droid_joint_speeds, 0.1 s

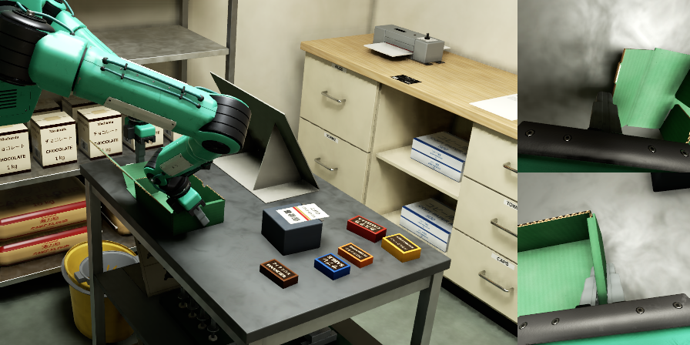R joints 69 27 -122 101 -161 62 111, 544 -117 867, 55 0 -83, -1 -100 -1, 9. L joints 70 42 -108 96 -111 61 63, 531 234 898, 0 1 -100, 1 -100 -1, 0. Torso joints 842. Base. Camera -281 -1531 1763, 52 74 -42, 83 -55 6

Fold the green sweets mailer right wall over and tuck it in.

[0.00, 0.00, 0.00, 0.00, 0.00, 0.00, 0.00, 1.00, 0.28, -0.16, -0.07, 0.20, 0.14, 0.17, 0.27, 1.00, -0.001, 0.000, 0.000, 0.00]
